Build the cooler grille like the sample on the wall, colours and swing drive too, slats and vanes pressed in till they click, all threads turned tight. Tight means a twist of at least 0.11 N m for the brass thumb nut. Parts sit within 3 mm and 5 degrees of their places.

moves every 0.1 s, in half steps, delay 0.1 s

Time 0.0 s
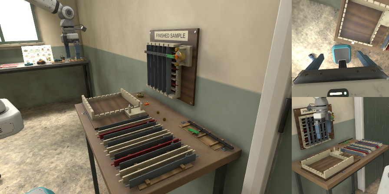C521 R396538510500600500574500432110e335448446

hold
B500500498
B499500491
B498500481
B497500469
R501500498 B495500457
B494500445
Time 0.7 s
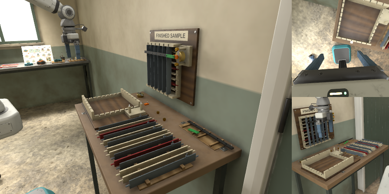C521 R400538505500600500570500429110e336448444

R501500498 B493499434
B493499424
R503500499 B492499413
B492498404
R499500497 B491498397
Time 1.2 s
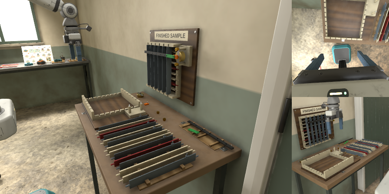C521 R410538487500600500558500418110e336448438

B491497390
R501500498500502500500 B490497383
B491495378
B490495375
B488497374
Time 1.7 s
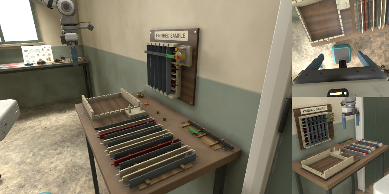C521 R422538454500600500532500405110e337448428

B489494376
B491490381
B489493382
B490492382
B494487393
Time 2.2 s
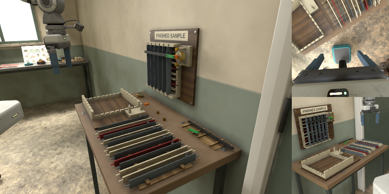C521 R421537418500600500502500400110e333448418

B494488398
B494490404
B498486418
B498486431
R503502499 B497488443
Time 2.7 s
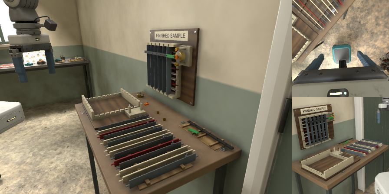C521 R416538387500600500479500402110e329448409

R495494513498498499500 B498486453
B499485466
R504504498
B503485485
R501500503 B508484496
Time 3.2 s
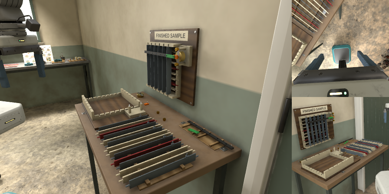C521 R412538378500600500470500405110e328448406

R504502498 B515485507
B521486521
B528486532
B533488542
B538489552
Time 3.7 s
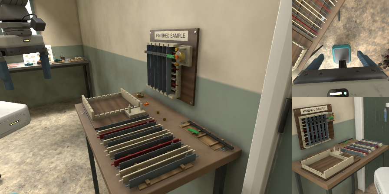C521 R422538372501600500468500405110e336448402

R501500503 B542490559
B546492565
B550494568
B552496571
B553498574
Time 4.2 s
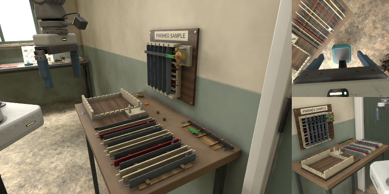C521 R450538375500600500476500403110e364448397

R499500502 B553500575
B553502572
B552504568
B550505562
B546506554
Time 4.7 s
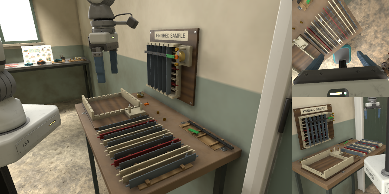C521 R477538387500600500489500401110e386448397

R500500500 B541507546
B536508538
B530509528
B524510516
R499498497 B517510503
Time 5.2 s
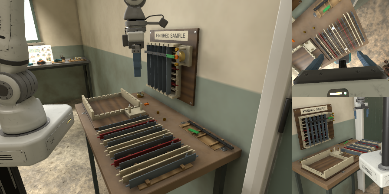C521 R497538402500600500504500400110e407448400

B511511492
hold
hold
hold
R498500499
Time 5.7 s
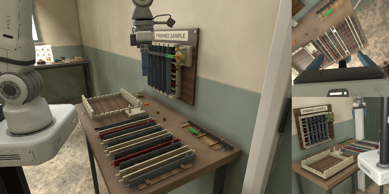C521 R502538403500600500504500400110e413448400

hold
hold
R499502502500500500460 B500500500
R495510504500498500460
R493522512500494500460
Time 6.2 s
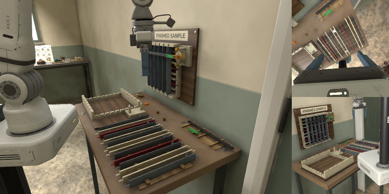C521 R502538402501600500504500400110e413448400

R481542521500490500460
R474560533500486500460
R472578539500484500460
R468584544500482500460
R463586543500482500460
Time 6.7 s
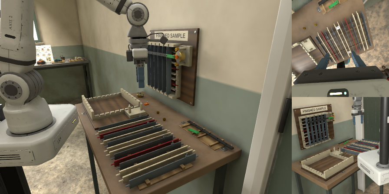C521 R496553410500600500515500401066e414448402

R465586544500480500460
R466586545502480501462
R465586544502480501500
R465586544501482498500
R465586544501482498500
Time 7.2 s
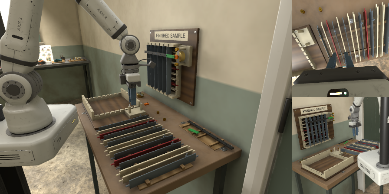C521 R486577422500600500533500406021e422451407

R468584544500482500500
R470580540502482501500
R475568531502486501500
R483552520500490500500
R491534511
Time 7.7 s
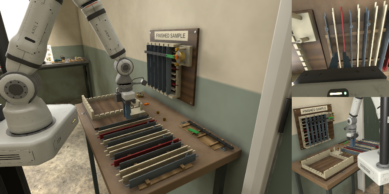C521 R478598433500600500547500412015e434457416

R498522503
R500512500
hold
R500500500
hold
R500500500
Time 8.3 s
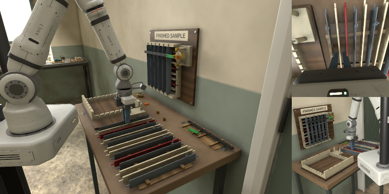C521 R478602434500600500548500412015e439460418

hold
R500502500
R499512502
R498522503
R499528502
R500530500
R500524500
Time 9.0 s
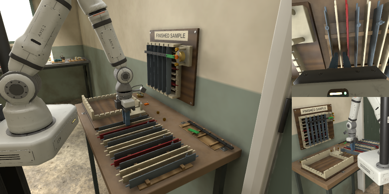C521 R478607434500600500548500412015e442462420

R500516500
R500508500
R500504500
hold
hold
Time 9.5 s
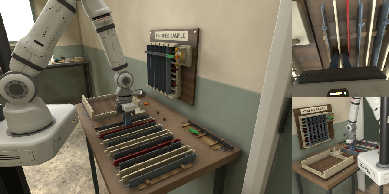C521 R478611434500600500548500412015e446465421

hold
R500500500501500498485
hold
hold
hold
hold
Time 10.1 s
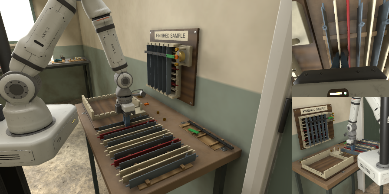C521 R478611434501600500548500412005e446465421

hold
R498492499
R498480499
R500458500
R500430500
R497418510500496500500
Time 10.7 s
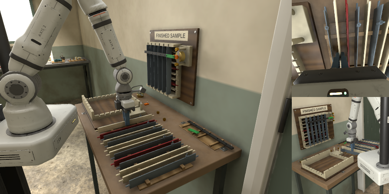C521 R478604434501600500548500412004e442462420

R495422525499490502500
R493442540499482502500
R492466549502472501500
R492484553502464501500
R491494559500462500500
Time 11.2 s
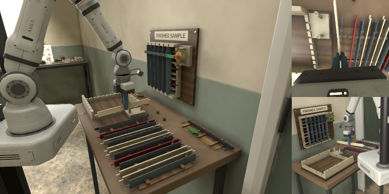C521 R476589443500600501562500421004e427454417

R490500564500462500500
R489500566500462500500
R489500566500464500500
R489498566502464501500
R488500565502462501500
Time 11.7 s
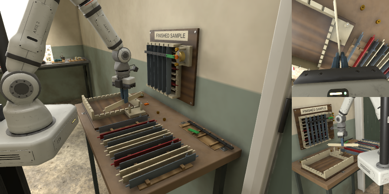C521 R473588462500600500587500451004e427456427

R489500563500462500500
R490500564500464500500
R489500566500464500500
R489498566502462501500
R489498566503462499500
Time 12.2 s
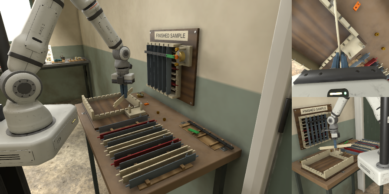C521 R470588478500600500598500480004e427459434

R490498564501464498500
R489500563500464500500
R488500565500462500500
R489500566500462500500
R490500564502464501500
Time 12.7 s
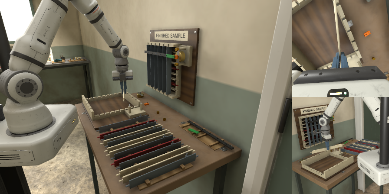C521 R467588495500600500599500515004e426462443

R491502559502464501500
R491510555500464500500
R492522549500468500500
R494538538500476500500
R496552526
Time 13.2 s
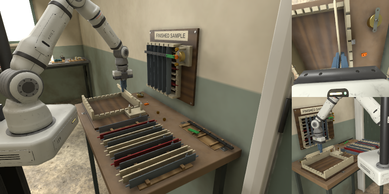C521 R465592510500600500589500545004e427468452

R496550514
R500536504
R500518500
R501510498
hold
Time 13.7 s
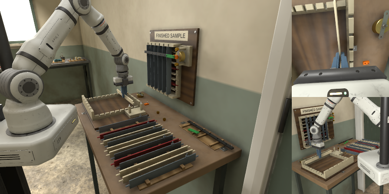C521 R465602513500600500588500548004e429474459

hold
hold
hold
R499508502
R501516503
R501518503
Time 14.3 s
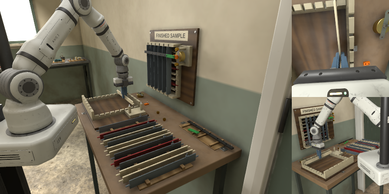C521 R465603513500600500588500548004e430475459

R500516500
R500516500
R500516500
R500516500
R500514500
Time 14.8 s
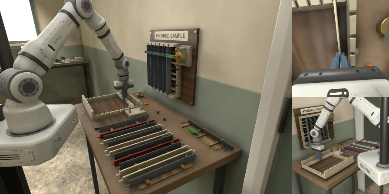C521 R465608513500600500588500548004e431478461

R499512502
R499512502
R499512502
hold
R499508502
R499504502
R499500502
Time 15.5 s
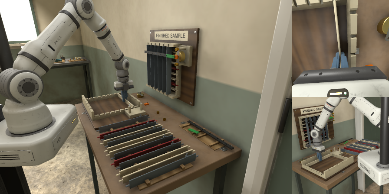C521 R465608513500600500588500548004e432478462

R499498502
hold
hold
R499498502500500500511
hold
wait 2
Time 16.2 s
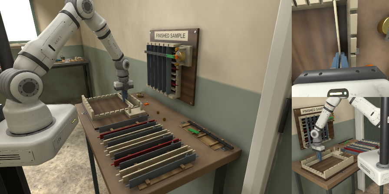C521 R465608513500600500588500548009e432478462

hold
hold
R500492500
R500480500
R500458496
R502432489
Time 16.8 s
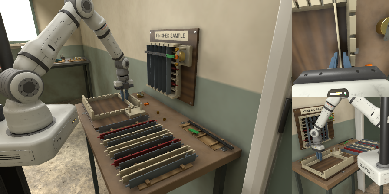C521 R465606513500600500588500548015e431477461

R505428475500506500500
R508444458500520500500
R513466443500530500500
R518484429500536500500
R518496422500538500500
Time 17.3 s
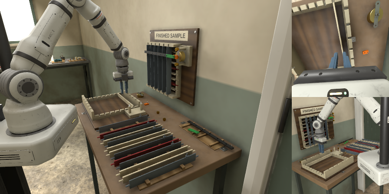C521 R467592505500600501593499536015e427467450

R519500421500538500500
R520500419499538502500
R520500419499538502500
R520500419498538499500
R518500418498538499500
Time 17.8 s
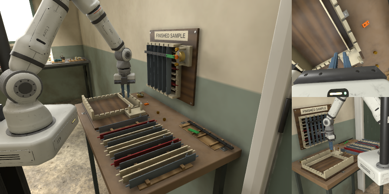C521 R472591483500600501600500501015e429462439

R518500418500538500500
R520500419500538500500
R520500419498536499500
R520500419498536499500
R520500419500538500500
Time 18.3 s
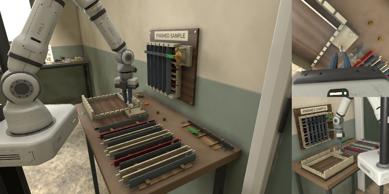C521 R477591461500600501594500466015e430458428

R518500418500538500500
R517500420499538502500
R519498421497538501500
R520498419498538499500
R520500419498538499500
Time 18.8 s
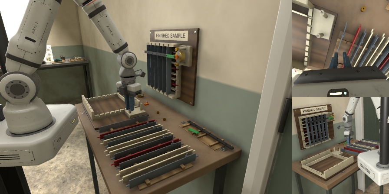C521 R483591437500600501574500433015e432456415

R518506422500538500500
R515512430500538500500
R513526443498530499500
R511544458498518499500
R508548475
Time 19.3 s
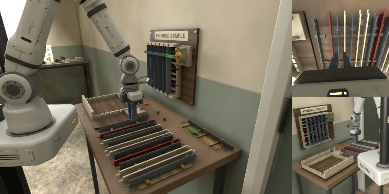C521 R487594420500600501551500414015e436457409

R503536488500502500500
R499522497
R500512500
R502506501
hold
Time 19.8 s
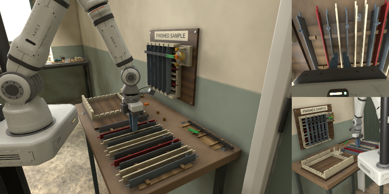C521 R487603416500600501548500412015e444461408

hold
R498510499
R498520499
R498528499
R498528499
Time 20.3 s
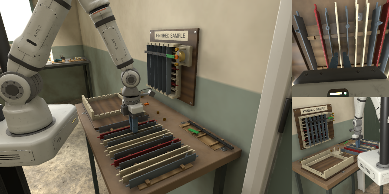C521 R487605416500600501548500412015e446462409

R498524499
R500516500
R500508500
R499504502
hold
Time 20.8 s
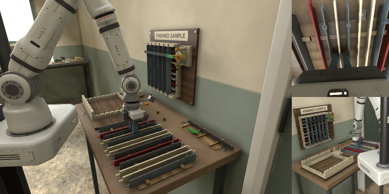C521 R487611416500600501548500412015e450466409

R500500500
hold
hold
R500500500500500500485
hold
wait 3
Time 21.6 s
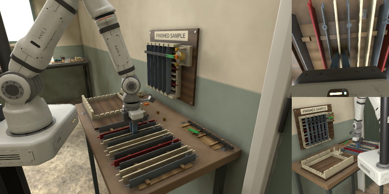C521 R487611416500600501548500412006e451466409

hold
R500496500
R500486500
R500470500
R499444502
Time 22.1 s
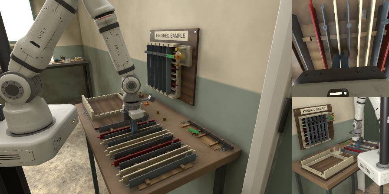C521 R487609416500600501548500412004e448464409

R498422503
R494418518499494502500
R489428535499486502500
R485452554500476500500
R480476562500466500500
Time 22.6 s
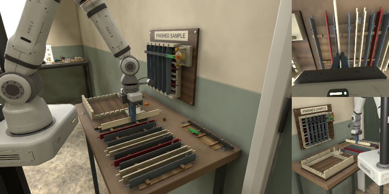C521 R486590421500600500554500416004e432455410

R478492568500462500500
R477498575502462501500
R478500577502464501500
R476500576502464501500
R476500576500462500500
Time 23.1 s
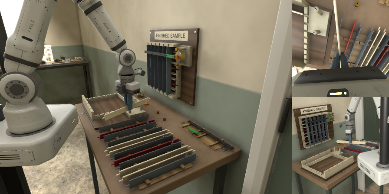C521 R480588441500600500579500439004e428455418

R476500576500462500500
R478500577502464501500
R478500577502464501500
R476500576502462501500
R475500578503462499500
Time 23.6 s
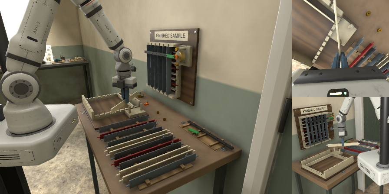C521 R474588460500600500594500466004e427456426

R476500576503464499500
R476500576500464500500
R476500576500462500500
R476498576502462501500
R476498576502464501500
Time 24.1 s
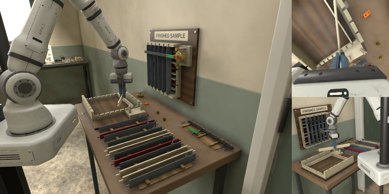C521 R468589481500600500600500501004e425459436

R476500576500464500500
R477502575500462500500
R479504571502462501500
R481516563502466501500
R483530553502472501500
